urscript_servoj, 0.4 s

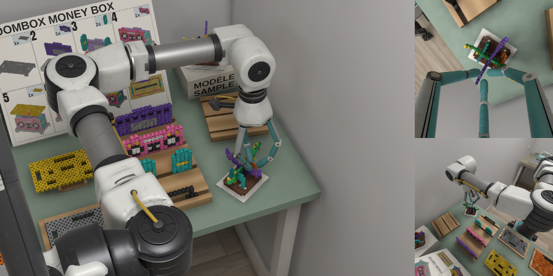R joints 101 -11 93 104 -99 -85 -31, 359 -524 873, -11 -2 -99, 48 -88 -3, 14, tips 0 -13 199, 11 7 199, -11 7 199. Torso joints 264. Base. Camera -527 -46 2101, 61 -25 -75, -37 -93 1
servoj([1.7558, -0.1871, 1.6267, 1.8121, -1.7314, -1.4834, -0.5414])
rq_move(235)
set_thumb([0.000, -0.013, 0.199])
set_index([0.011, 0.007, 0.199])
set_middle([-0.011, 0.007, 0.199])
set_torso([0.264])
set_base([0.000, 0.000, 0.0000])

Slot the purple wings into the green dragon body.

servoj([1.8453, -0.1886, 1.5397, 1.7908, -1.8425, -1.5669, -0.5353])
rq_move(210)
set_thumb([0.000, -0.023, 0.199])
set_index([0.020, 0.012, 0.199])
set_middle([-0.020, 0.012, 0.199])
set_torso([0.265])
